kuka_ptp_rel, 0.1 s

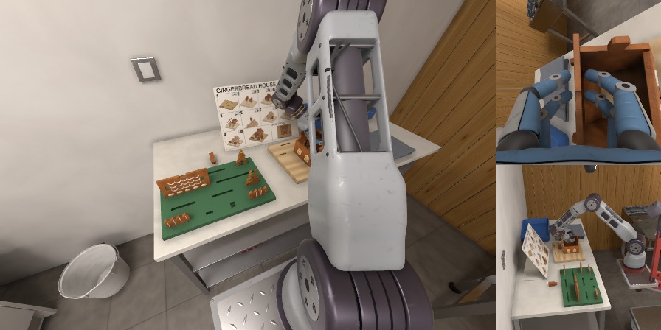R joints 21 43 93 -51 78 -71, 711 -372 130, -55 -60 -58, -1 70 -71, 20, tips 18 -18 146, 18 18 147, -18 18 146, -18 -18 147. Torso joints 406. Base. Camera 290 159 531, 67 -27 -69, -38 -93 0

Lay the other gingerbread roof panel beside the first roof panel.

PTP_REL {A1 -0.74, A2 -0.96, A3 0.42, A4 0.54, A5 0.75, A6 -0.09}
GRIP(20.2)
